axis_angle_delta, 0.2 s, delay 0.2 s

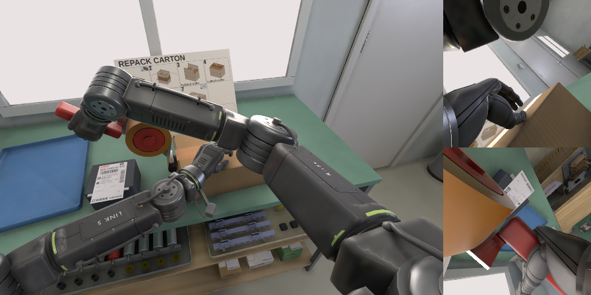R 660 58 1046, 96 9 -27, -26 64 -72, 10, tips -15 2 99, 19 25 66, 5 25 66, -7 22 65, -16 26 66. L 495 -227 941, 40 -69 -61, -31 53 -79, 10, tips 14 -30 103, 18 -52 105, 3 -53 105, -11 -53 102, -23 -55 92. Base. Head -26 41. Camera 127 -35 1346, 68 -32 -66, -43 -90 0

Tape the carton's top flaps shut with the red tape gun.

right position: -0.1 -1.8 0.1; rotation: -0.95 0.33 -0.01 2.6; gripper: 0.8; thumb: 0.0 0.4 0.1; index: 0.0 0.0 -0.3; middle: 0.0 0.1 -0.4; ring: 0.0 0.0 -0.6; little: 0.3 -0.1 -0.6
left position: 0.4 0.0 -0.9; rotation: 0.87 0.01 0.49 0.4; gripper: 4.3; thumb: -0.8 3.2 0.0; index: 0.0 0.0 0.0; middle: 0.0 0.0 0.0; ring: 0.0 0.0 0.0; little: 0.1 0.0 0.0
base: 0.0 0.0 0.0
